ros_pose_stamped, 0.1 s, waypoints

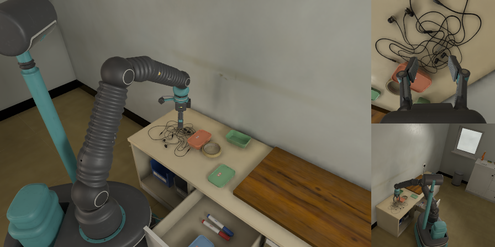R 379 459 484, -7 0 -100, 2 100 0, 60. Camera 399 -596 1282, 0 79 -61, 100 -4 -4
pose: {position: {x: 0.3789, y: 0.4589, z: 0.4845}, orientation: {x: -0.012, y: -0.999, z: 0.000, w: 0.035}}
gripper: {position: 0.0600}

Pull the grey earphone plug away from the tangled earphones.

pose: {position: {x: 0.3819, y: 0.4599, z: 0.4811}, orientation: {x: -0.041, y: -0.999, z: 0.003, w: 0.032}}
gripper: {position: 0.0200}
